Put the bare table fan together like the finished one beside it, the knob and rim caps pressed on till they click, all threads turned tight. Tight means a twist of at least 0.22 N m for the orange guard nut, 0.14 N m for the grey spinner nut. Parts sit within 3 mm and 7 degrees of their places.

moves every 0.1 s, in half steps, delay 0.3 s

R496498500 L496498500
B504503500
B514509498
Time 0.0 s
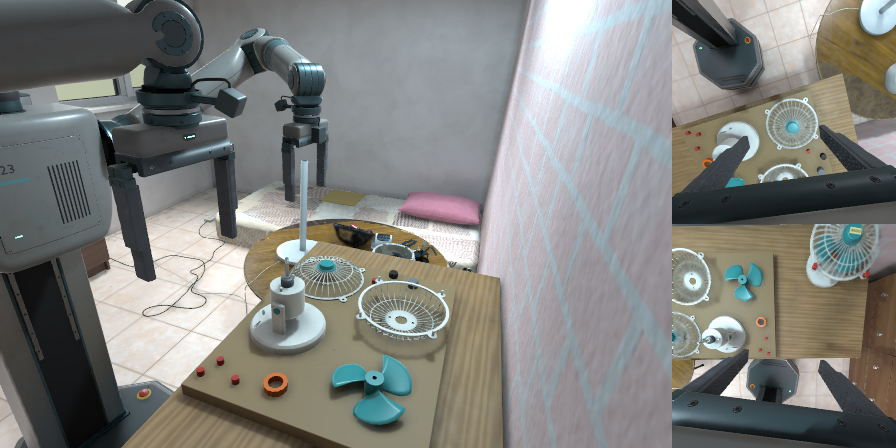C525 R455566364500600500451500413128e385512316 L485584479500600500549500587128e442503552

B527517497
R508504499 B538524496
B544528495
B543528495
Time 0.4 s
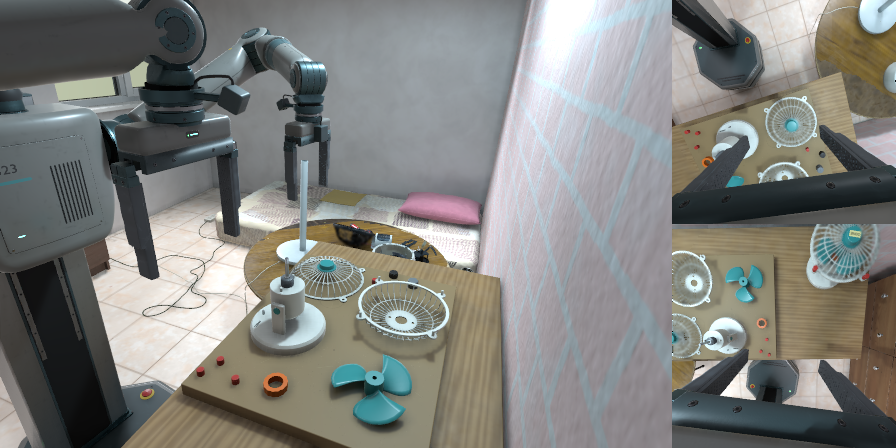C525 R460566363501600500450500413128e391512316 L490584479500600500550500587128e450503551

B537524496
B526517497
B513508498
hold
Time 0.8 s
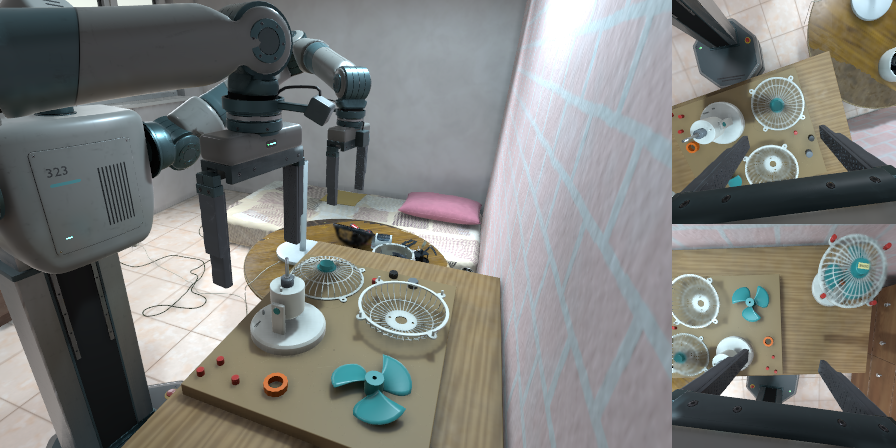C525 R483567363499600500449500414128e411512317 L515586478499600500551500586128e472503551

hold
hold
hold
hold
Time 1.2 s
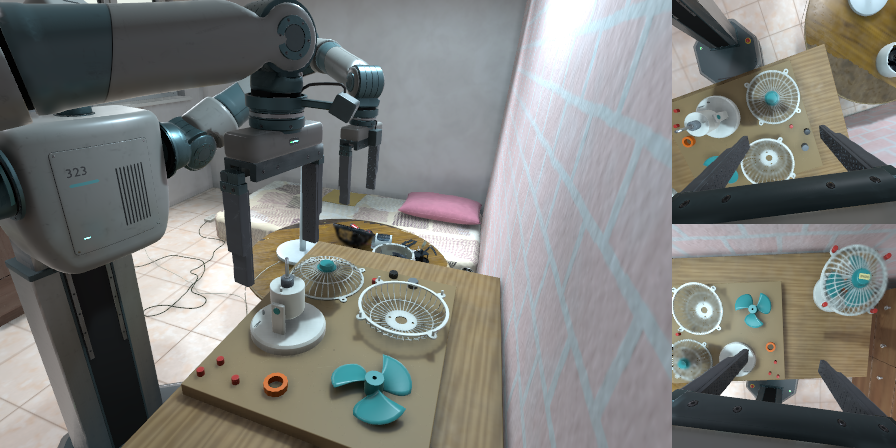C525 R484566362500600500449500414128e413512316 L516584477500600500551500586128e476503551

hold
hold
hold
hold
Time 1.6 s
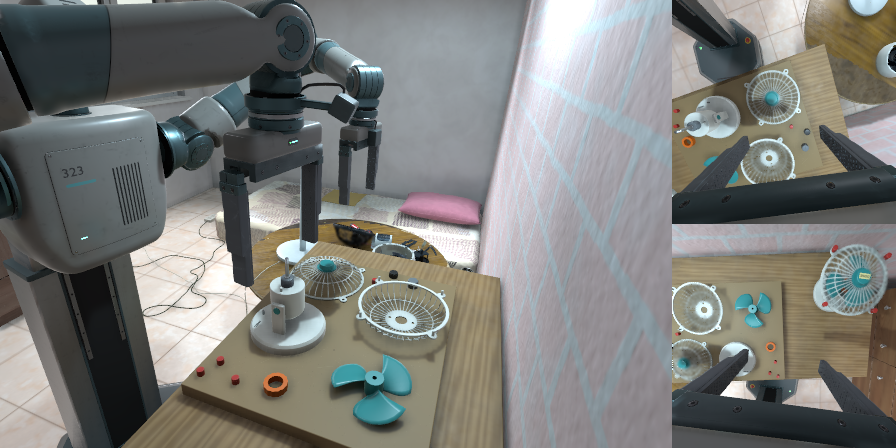C525 R486567362500600500449500414128e414512317 L518585477499600500551500586128e477503551

hold
hold
L498498500
hold
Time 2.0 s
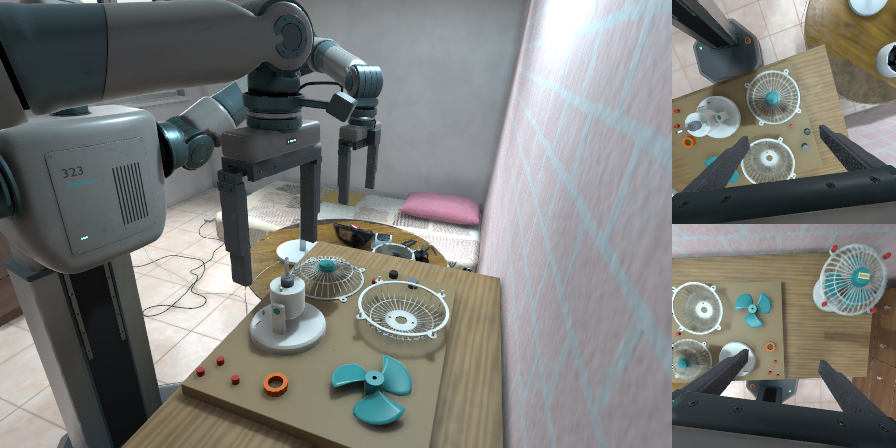C525 R485566362500600500449500414128e414512316 L517584477500600500551500586128e476503551

L498494504
L499494508500498498500
L500494514500496498500
L502492518
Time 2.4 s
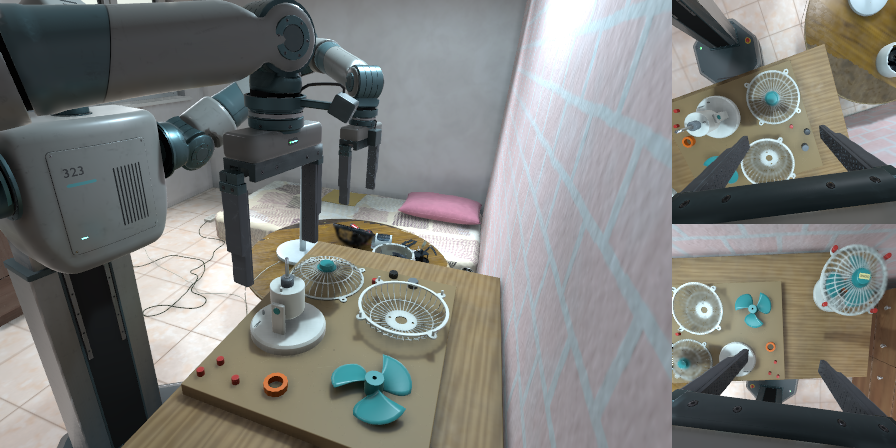C525 R485566362500600500449500414128e414512316 L517584477500600500551500586128e476503551

L503490523498494498500e490504513
L505488527498494498500e486502517
L506488533498492498500e484504520
L506488537498492498500e483508522
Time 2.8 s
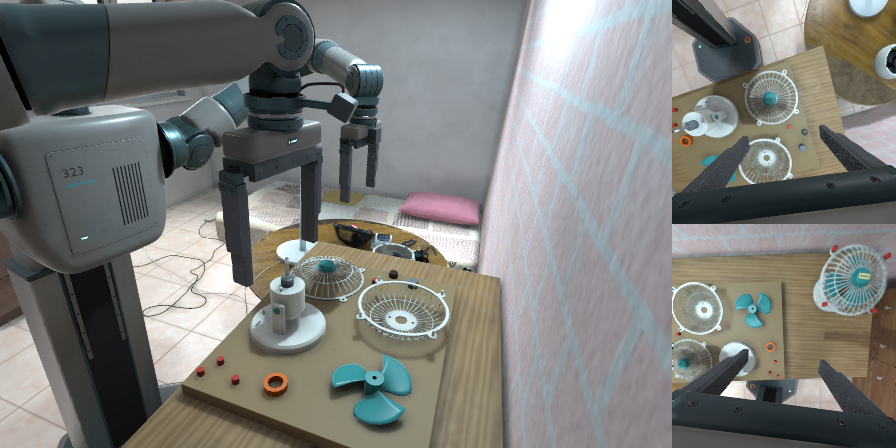C525 R485566362500600500449500414128e414512316 L518584480501600500550500587128e475504553

L507488543498490498500e481510526
L507488545498490498500e479512528
L506490549498488498500e478516532
L506490551496488498500e476520533
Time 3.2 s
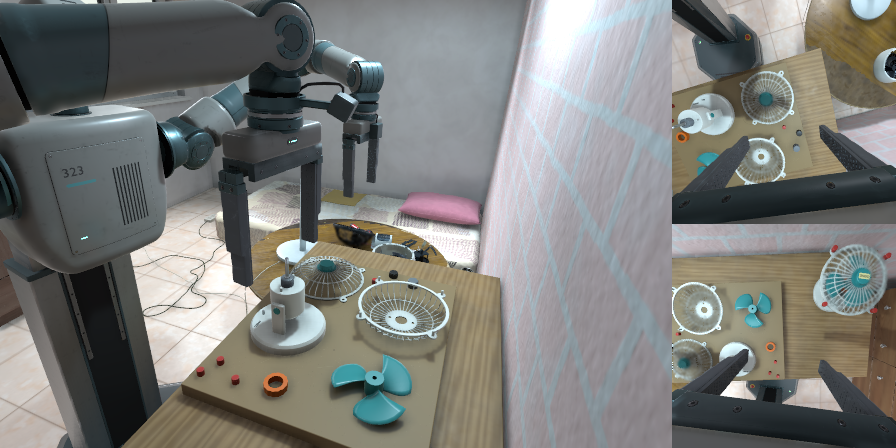C525 R485566362500600500449500414128e414512316 L520582486502600498546501589128e472505558

L504492553496488498500e476522533
L504494555496488500500e476526535
L502496555496488500500e476530535
L502498555496488500500e478534536
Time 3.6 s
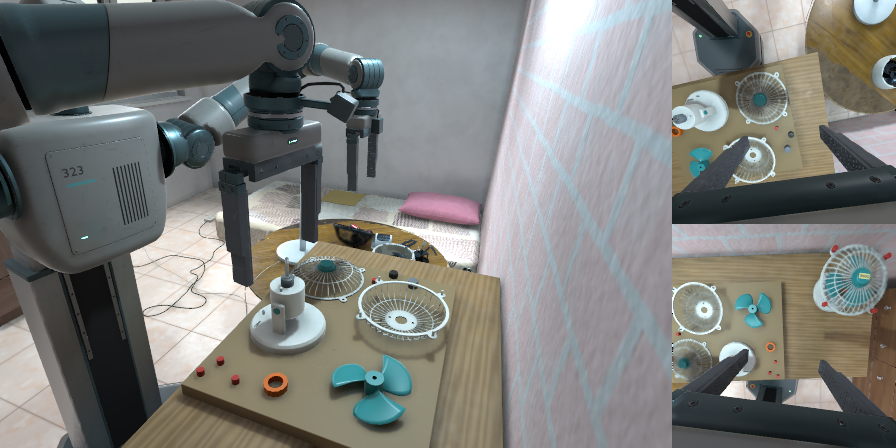C525 R485566362500600500449500414128e414512316 L521581494503600496539502592128e467509564

L500502552496488502500e478538536
L500506552494488501500e480542534
L498510550494490501500
L499512546494490503500
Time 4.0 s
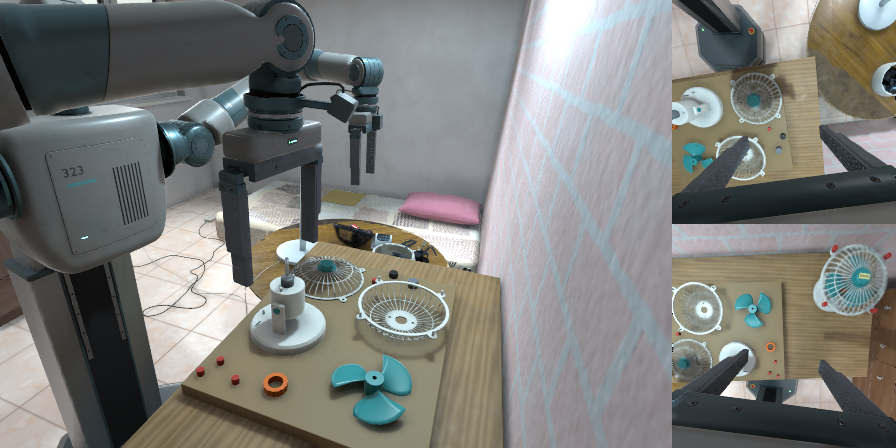C525 R485566362500600500449500414128e414512316 L522581503503600494533505594128e463515571

L497516542494492503500
L498520536493492505500e493556525
L496522532491494505500e495562524
L497524526491494505500e502564518
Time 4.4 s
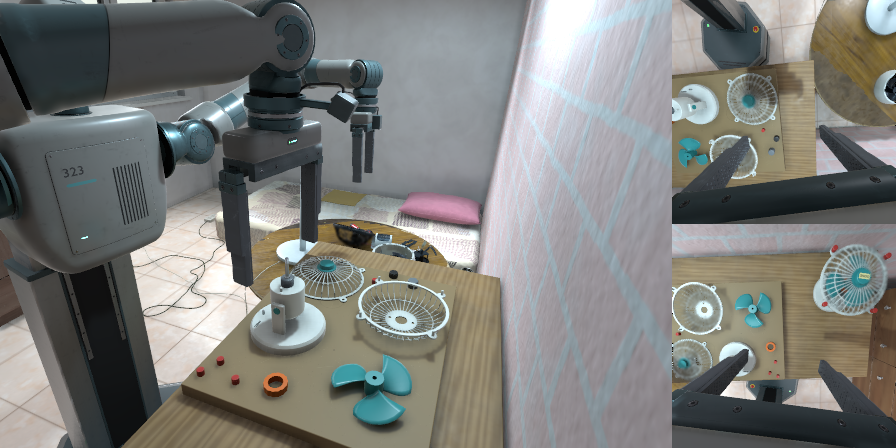C525 R485566362500600500449500414128e414512316 L522583511502599489528510596128e459523576

L498526520491496505500e506568515
L498526514493498505500e511568511
L499528506493500505500e517570506
L502528498493502505500e520568502
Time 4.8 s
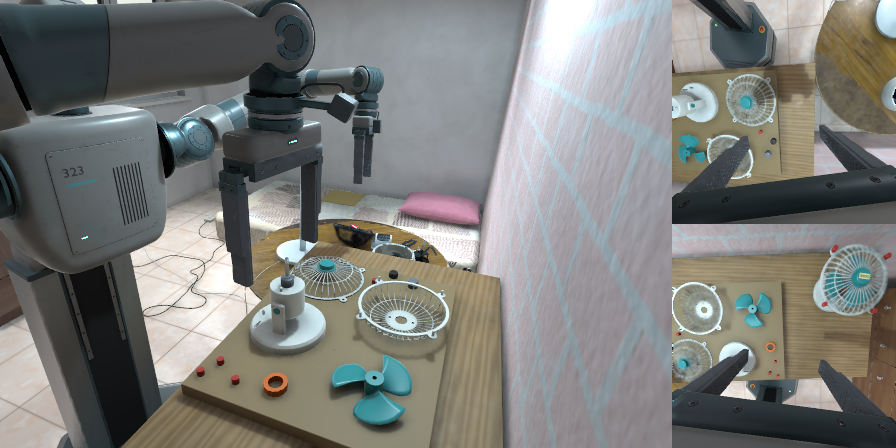C525 R485566362500600500449500414128e414512316 L523587515500599484524516596128e458532580

L505526493493504505500e529570495
L506524487495504506500e531566491
L506522481495506506500e538562486
L507518477498508504500e540554480
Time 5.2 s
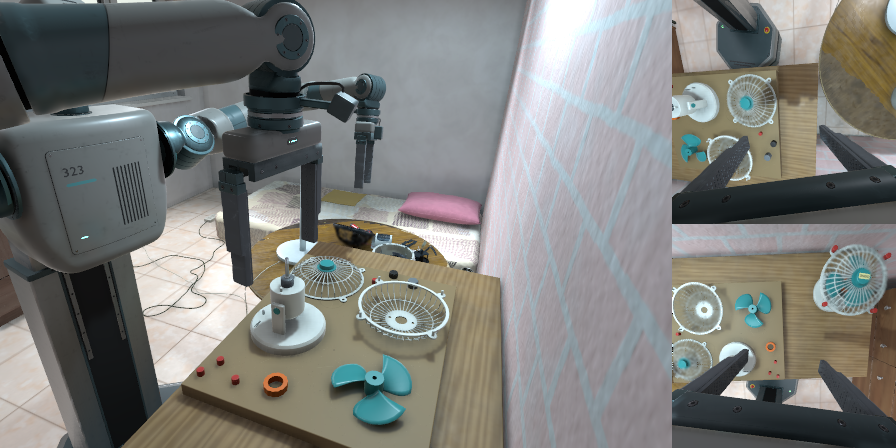C525 R485566362500600500449500414128e414512316 L523592516497598480524520595128e460542581

L509514473498510504500e543550477
L510512469498510504500e543544473
L510508463500510502500e546542469
Re502500502 L512504461500510500500e548534467
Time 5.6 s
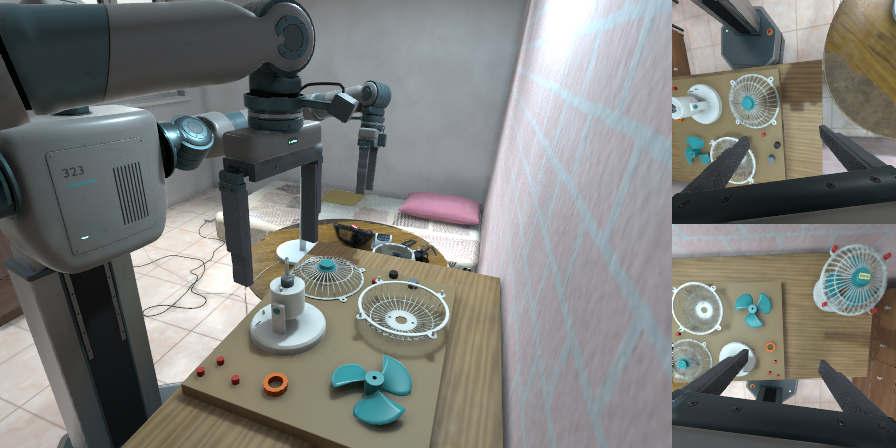C525 R485566362500600500449500414128e414512316 L525595513493597478527523593128e465551579

L515500459502510500500e550528465
Re504500504 L515494459502512500500e549518461
L515490457504512498500e553512460
L515486457506512497500e549506461
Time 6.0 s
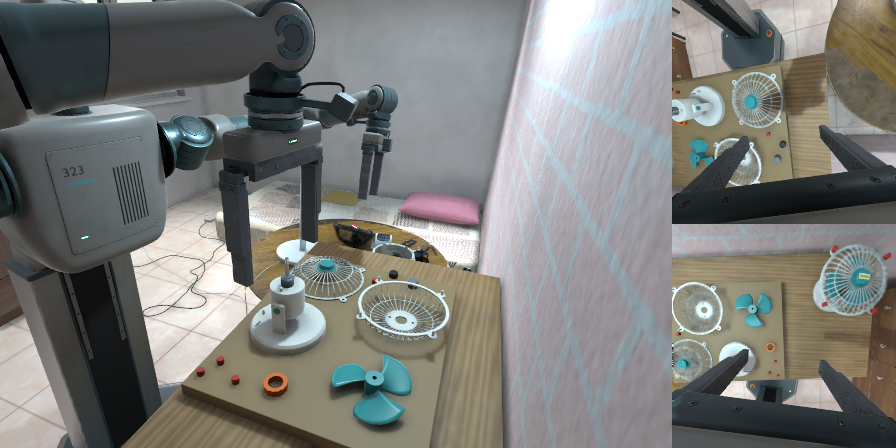C525 R485567362500600500449500414128e414512316 L527597507491597478532524592128e472557575

Re504500504 L515482459506510497500e547498459
L512480461506510497500e545494461
Re504500504 L514476463507510495500e541490460
Re506508501 L514474467509510495500e539486462
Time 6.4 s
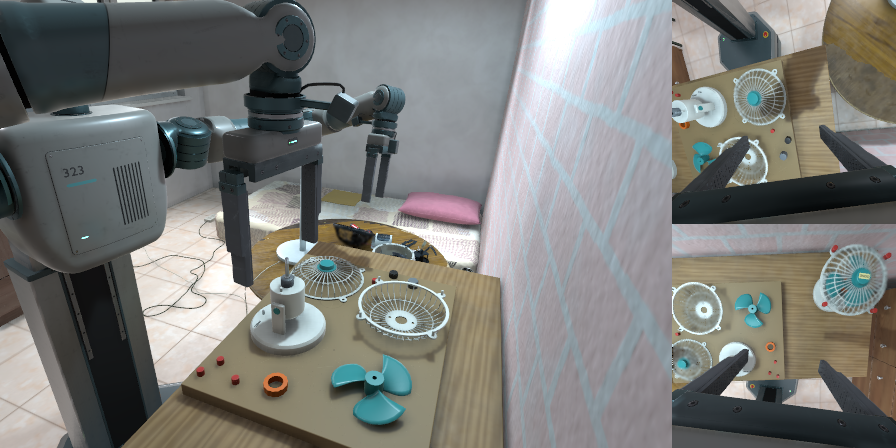C525 R485566362500600500449500414128e414511316 L530595500490598481538521590128e479558569

R496498500 L514472467509510495500e537482460
L511470471509508495500e532478463
L511470473509508493500e530478465
L509468477509506493500e528478467
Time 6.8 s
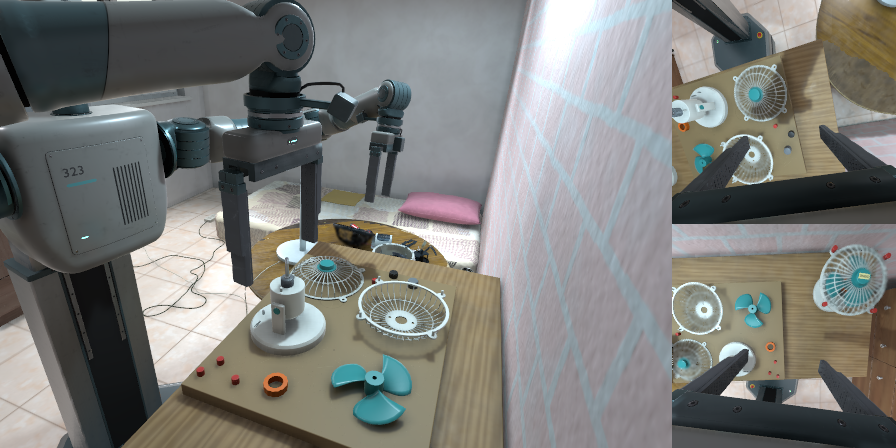C525 R485566362500600500449500414128e414512316 L533592495491599486544516589128e485556563

L508468479509506493500e524476470
L508468481509506495500e521474472
L508470483509506495500e519474474
L506470485509504495500e517476476
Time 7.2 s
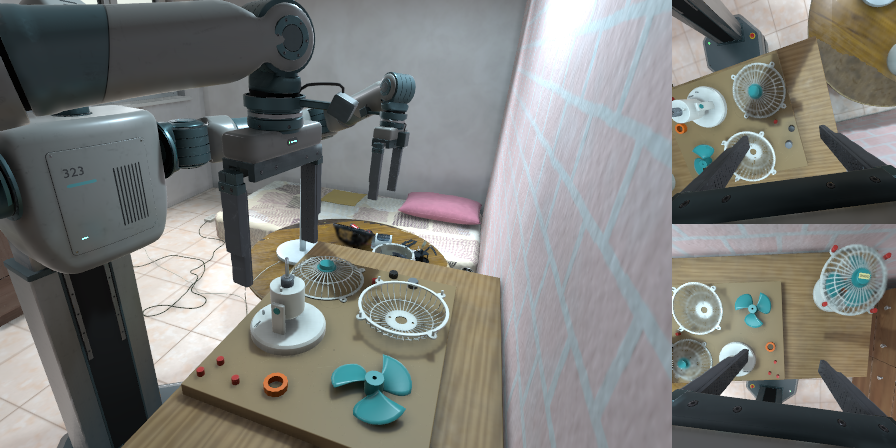C525 R485566362500600500449500414128e414512316 L535587491494599491547510587128e489552558

L505472489507504495500e517478476
L503474490507502495500e512482481
L503478492505502494500e512482481
L503482492505502494500e510488485
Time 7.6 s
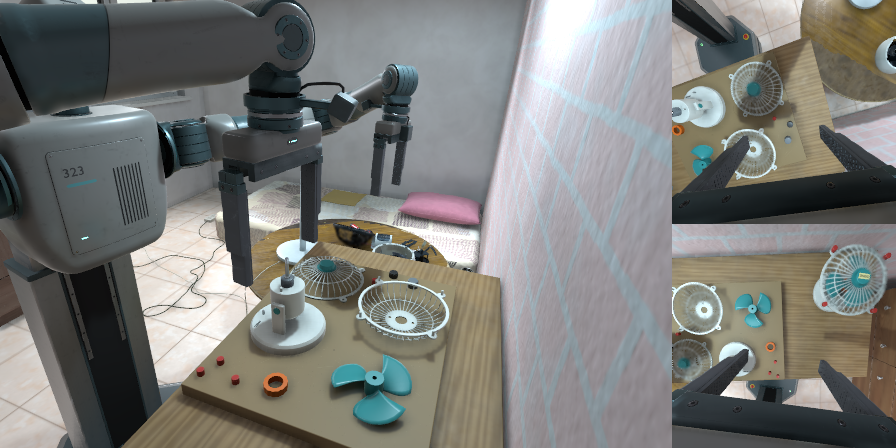C525 R485566362500600500449500414128e414512316 L537583488497600496550505586128e492548554

L501484494504502496500e510488485
L500486496e507492489
Le505494493
hold
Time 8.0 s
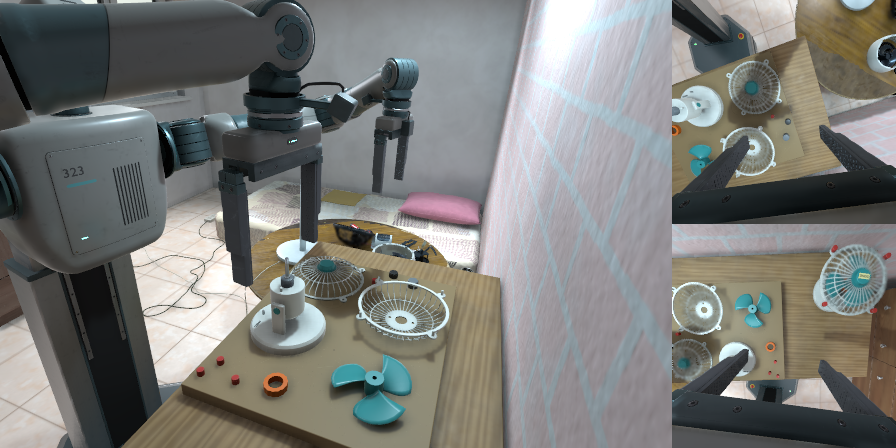C525 R485566362500600500449500414128e414512316 L538580487499600499551501586128e493545552

hold
L496496498
hold
hold
hold
